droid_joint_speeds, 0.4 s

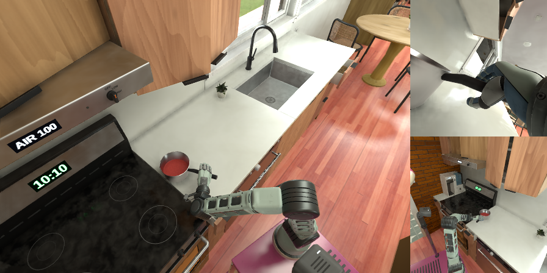R joints -79 15 -30 118 92 -83 -39, 733 207 997, 71 -41 -58, 40 -45 80, 39, tips 12 14 104, 18 65 105, 3 65 105, -10 66 102, -23 64 92. Camera 216 501 1946, 56 -35 -76, -55 -84 -2

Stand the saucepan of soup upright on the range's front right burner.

[0.04, 0.03, -0.01, 0.01, -0.02, 0.05, 0.04, 0.68, 0.000, 0.013, 0.000, 0.000, -0.015, 0.000, 0.000, -0.016, 0.000, 0.000, -0.015, 0.000, 0.000, -0.016, 0.000]
